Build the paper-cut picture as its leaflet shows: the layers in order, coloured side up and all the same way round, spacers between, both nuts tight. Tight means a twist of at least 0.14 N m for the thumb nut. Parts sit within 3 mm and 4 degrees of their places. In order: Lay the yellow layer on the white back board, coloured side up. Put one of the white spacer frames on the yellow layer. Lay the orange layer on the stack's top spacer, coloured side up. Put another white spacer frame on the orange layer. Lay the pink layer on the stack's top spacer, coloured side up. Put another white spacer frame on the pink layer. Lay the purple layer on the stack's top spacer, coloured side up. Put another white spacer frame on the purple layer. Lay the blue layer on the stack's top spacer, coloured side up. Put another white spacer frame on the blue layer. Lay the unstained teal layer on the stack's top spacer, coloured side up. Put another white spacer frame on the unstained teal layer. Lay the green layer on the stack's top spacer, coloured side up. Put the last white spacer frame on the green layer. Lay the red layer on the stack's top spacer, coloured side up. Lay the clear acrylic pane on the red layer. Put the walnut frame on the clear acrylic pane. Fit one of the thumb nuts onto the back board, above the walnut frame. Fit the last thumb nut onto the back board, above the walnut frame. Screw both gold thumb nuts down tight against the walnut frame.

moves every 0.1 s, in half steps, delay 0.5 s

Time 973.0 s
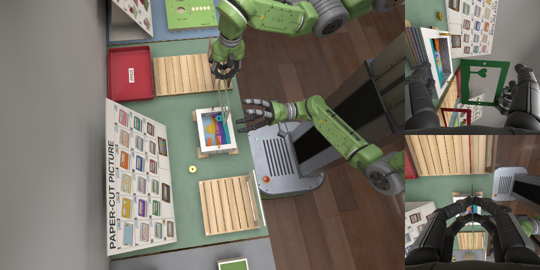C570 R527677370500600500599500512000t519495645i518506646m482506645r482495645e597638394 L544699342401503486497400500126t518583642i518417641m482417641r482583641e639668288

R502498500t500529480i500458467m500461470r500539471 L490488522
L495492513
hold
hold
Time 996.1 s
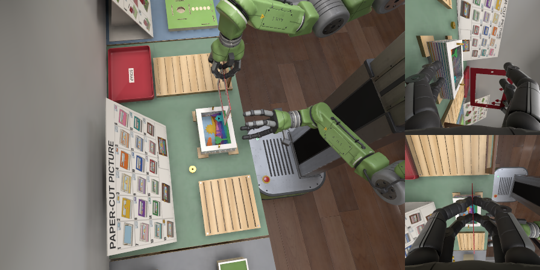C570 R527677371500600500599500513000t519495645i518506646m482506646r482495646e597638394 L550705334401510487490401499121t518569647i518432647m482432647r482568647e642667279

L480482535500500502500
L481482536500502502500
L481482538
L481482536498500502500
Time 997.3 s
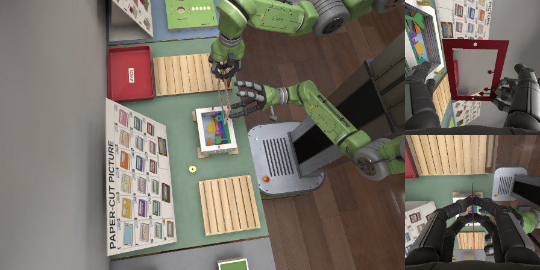C570 R527677371500600500599500513000t519495645i518506646m482506646r482495646e597638394 L538694353401501487499400500126t518583641i518417641m482417642r482583642e635670296

hold
L496498499500500502500
L487498496t500496503i500503502m500504502r500496502
L478498494500500502500t500496502i500504502m500505502r500495502
L473498495t500490504i500513505m500513505r500486505
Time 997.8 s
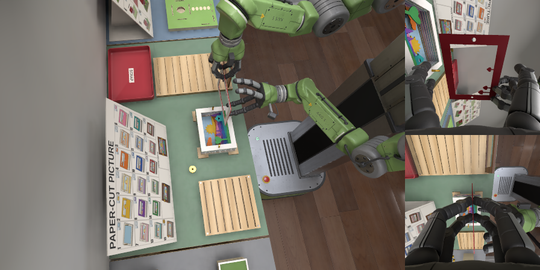C570 R527677371500600500599500513000t519495645i518506646m482506646r482495646e597638394 L537693354401500487500400500126t518583641i518417641m482417642r482583642e634670298

L477498496498500502500t500499500i500502500m500501500r500499500
L483498497t500493503i500510504m500509504r500491504
Lt500503499i500495499m500495499r500505499
hold
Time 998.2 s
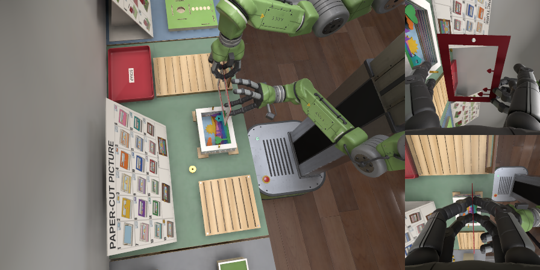C570 R527677371500600500599500513000t519495645i518506646m482506646r482495646e597638394 L535693354401499487501400500126t518581643i518418642m482419642r482581642e633670298

Lr500506498
L502498500t500494502i500511502m500510502r500490502
Lt500490502i500513502m500513502r500488502
Lt500491502i500510501
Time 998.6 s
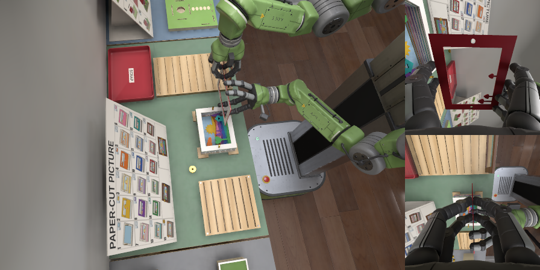C570 R527677371500600500599500513000t519495645i518506646m482506646r482495646e597638394 L530693353401498487502400501126t518575646i518427646m482427646r482573646e633671300

Lt500497501i500503501m500502501r500497501
Lt500493503i500514504m500513504r500486504
Lt500486505i500526506m500525506r500475506
Lt500480505i500534505m500534505r500467505
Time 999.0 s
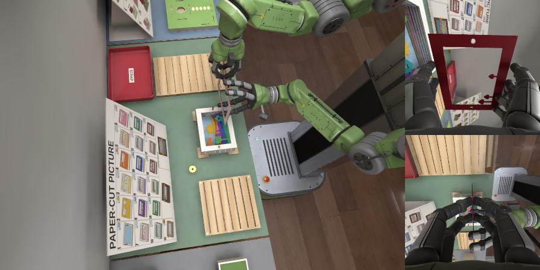C570 R527677371500600500599500513000t519495645i518506646m482506646r482495646e597638394 L530693353401498487502400501126t518573646i518429646m482429646r482572646e633671300

R502500500 Lm500532505r500467505
Lt500480504
hold
hold
hold
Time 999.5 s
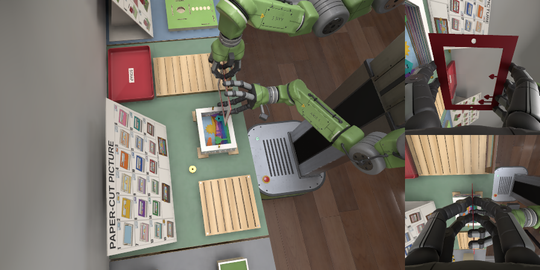C570 R527677371500600499599500513000t519495645i518506646m482506646r482495646e597638394 L530693353401498487502400501125t518571647i518431646m482430646r482571646e633671300

hold
L502498502
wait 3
Rt500515492i500476487m500475486r500523488
Rt500499500i500499500m500499500r500501500
Ri500501500m500501500r500499500
Rt500499500i500501500m500501500
Rt500499499i500501499m500501499r500499499
Rt500498499i500502499m500502499r500498499
Rt500490500i500509500m500509500r500489500
Rt500485501i500515500m500515500r500482500
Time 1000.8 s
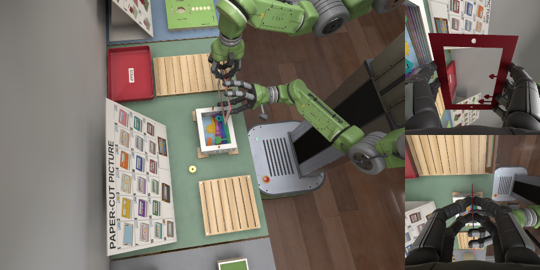C570 R527677371500600499599500513000t519493646i518508647m482508647r482493647e597638394 L530693353401498487502400501124t518571647i518431646m482430646r482570646e632671301

Rt500488502i500512501m500512501r500486501
Rt500494501r500493500
hold
hold
L502498500
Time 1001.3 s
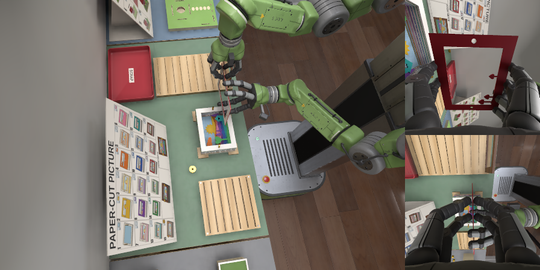C570 R527677371500600500599500513011t519486645i518513646m482513646r482487646e597638394 L530693353401498487502400501124t518571647i518431646m482431646r482570646e632671301

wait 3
R501498504
R500498510
R500498522 L502498498502500498500
R498496541 L503498495503500493500
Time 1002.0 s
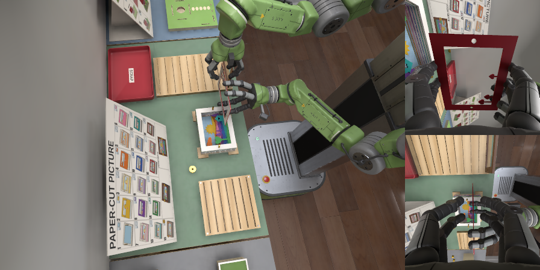C570 R527677371500600500599500513029t519477647i518523647m482523647r482477646e597638394 L530693353401498487502400501124t518571647i518431646m482431646r482570646e632671300

R491496555 L502498489503500485500
R485500558502500500500 L500498482503500475500t500482504r500467505
R470504555t500505500i500495500m500495500r500504500 L499498476504500467500
R451512549 L499498476505500464500
R437516543r500504500 L499498474505500462500
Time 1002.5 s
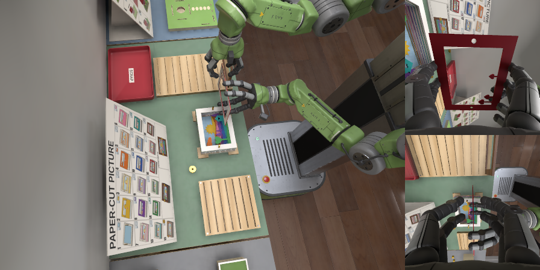C570 R527677374500600499599500513029t519477647i518523647m482523647r482477646e598638395 L530693353401500487500400500124t518571647i518431646m482431646r482570646e633670300

R430520538t500503499i500496499m500496499r500504499 L499498474505500462500
R426520535t500507498i500489497m500489497r500510497 L499498474507500462500
R424520536t499500500i500499500m500499500r500501500 L499498474507500462500
R424520536t500498501i500502501m500502501 L499498476505500462500
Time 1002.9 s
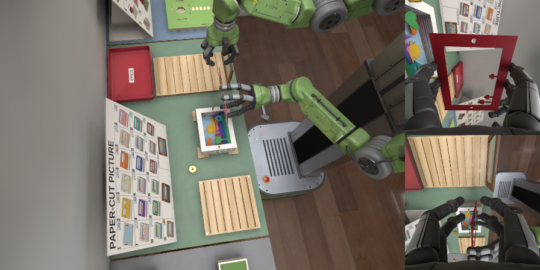C570 R521677386501600500599499513025t519480647i518521647m482521647r482479646e592637397 L529693349403520487481402497124t518571647i518431646m482431646r482570646e636669296

R426520535r500496502 L498502478505500462500
R426520535 L496506482505500462500
R424522536 L495510487504500460500
R423522534i500501500m500501500 L494514491504500460500
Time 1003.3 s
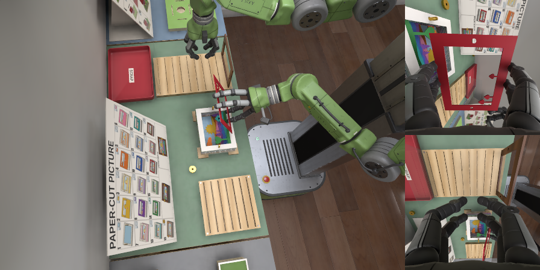C570 R506682395502600500599498513011t519486645i518513645m482513645r482486645e578637399 L529694343412547489454411493124t518571647i518431646m482431646r482570646e638667296

R425520533 L492516491505500462500
R427518533 L492516491505500462500
R433516530 L494518491505500462500
R445512523 L494518491504500460500
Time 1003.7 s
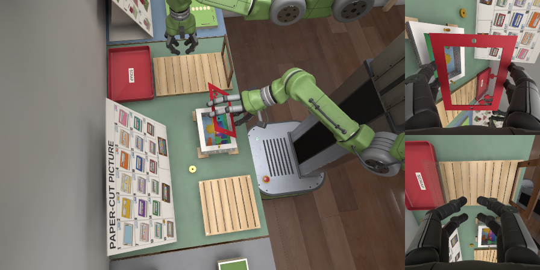C570 R491686402502600500599498513018t519483647i518516647m482517647r482483646e567635401 L529695339426567491434426491124t518571647i518431646m482431646r482570646e636666299

R468506513 L492518491504498460500
R487502505 L492518491505498462500
L494520491505500464500
R502498498 L496524491505500466500
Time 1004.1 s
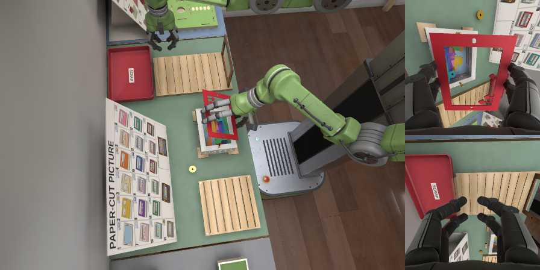C570 R475692409502600500599498513019t519483647i518517647m482517647r482482647e551627405 L527699338448585494416448489124t518571647i518431646m482431646r482570646e626664306

L497530495504500469500
L500528498504500477500
L500518498501500485500
L502508498500500492500
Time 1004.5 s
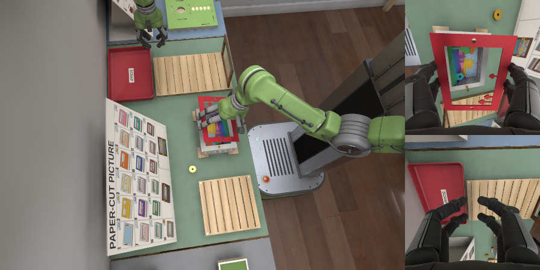C570 R466694413501600500599499513019t519483647i518517647m482517647r482482647e542619407 L526705336478597497403477487124t518571647i518431646m482431646r482570646e609660311

hold
hold
R506496499
hold
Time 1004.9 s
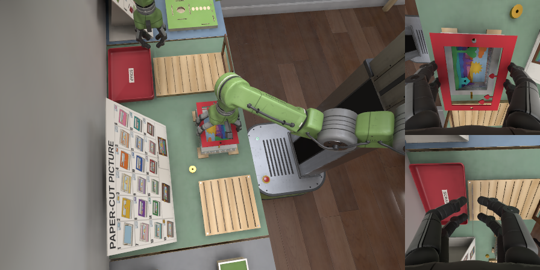C570 R466694413500600500599500513019t519483647i518517647m482517647r482482647e542619407 L526711336498600500401498486124t518571647i518431646m482431646r482570646e600657312

hold
hold
R506496499 L502500498
hold
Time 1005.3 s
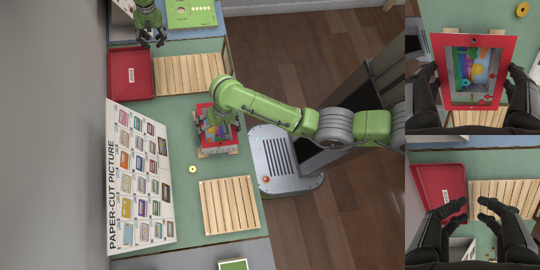C570 R466694413500600500599500513019t519483647i518517647m482517647r482482647e542619407 L526712335501600500401501487124t518571647i518431646m482431646r482570646e599657313

hold
hold
R508504498 L502502498498500502500
R508512498500502502500 L502504498t500483504i500534505m500532505r500466505
R507522496 L502508500496500503500
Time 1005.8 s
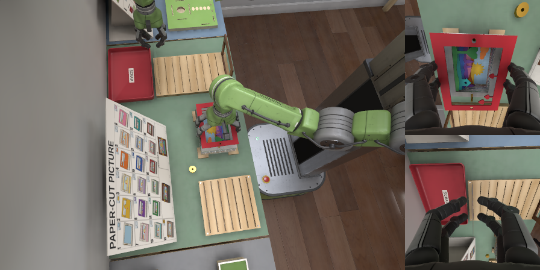C570 R466694413500600500599500513019t519483647i518517647m482517647r482482647e543619407 L526712335500600500401500487124t518571647i518431646m482431646r482570646e599657313

R505526497 L502512500496500503500
R506522499 L502516498
R504514499t500503500i500497500m500497500r500503500 L504518497
Rt500505500i500495500m500495500r500505500 L504522497
Rt500505500i500495500m500495500r500505500 L502524500
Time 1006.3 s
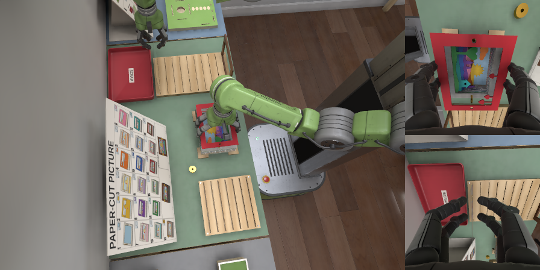C570 R467697413500600500599500512019t519483647i518517647m482517647r482482647e543621407 L525713335499600499401499487124t518571647i518431646m482431647r482571646e600657313

R506498499t500505500i500495500m500495500r500505500 L502520500
Rt500505500i500495500m500495500r500505500 L502512498t500489503i500523504m500522504r500476505
Rt500505500i500495500m500495500r500505500 Lt500497501i500507502m500507502r500493502
Rt500505500i500495500m500495500r500505500 L502508498t500501500i500499500m500499500r500501500
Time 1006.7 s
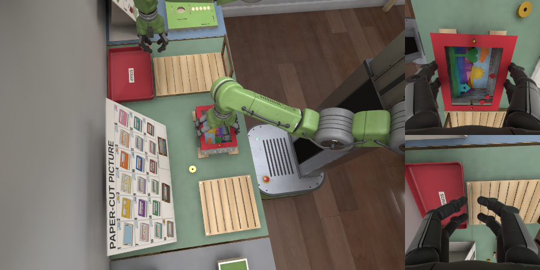C570 R467701413500600500599500512014t519485647i518515647m482515647r482484647e543621407 L525717335499600498401498487124t518572647i518431647m482431647r482571646e600658313

Rt500504500i500495500m500495500r500506500 Lt500502500i500498500m500498500r500502500
Rt500506497i500490496m500491496r500509496 Lt500502500i500498500m500499500r500501500
Rt500518489i500474484m500474484r500525484 Lt500502500m500499501r500501501
Rt500528480i500461470m500461470r500538470 Lt500505498i500495499m500495499r500505499
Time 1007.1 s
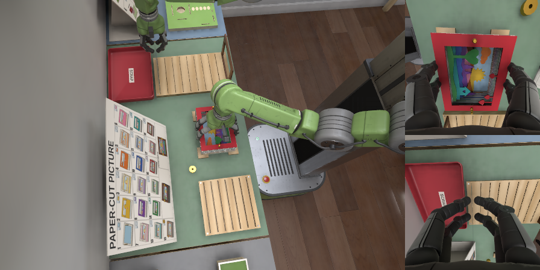C570 R467701413499600500599501512003t519491647i518510647m482510647r482490647e543621407 L526720335498600498401498487123t518571647i518432647m482432647r482570646e600659313

Rt500530479i500459467m500459468r500540468 Lt500505498i500493498m500493498r500506498
Rt500527481i500462470m500462470r500537471 Lt500503498r500504498
hold
Li500499499m500499499
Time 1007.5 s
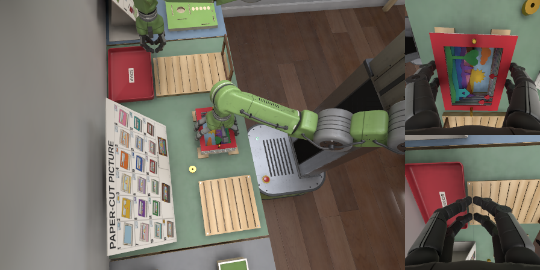C570 R466701413500600500599500512000t519493647i518507647m482507647r482494647e543621407 L525721335499600498401498487126t518575646i518428646m482428646r482574646e600659313

hold
hold
hold
hold
hold
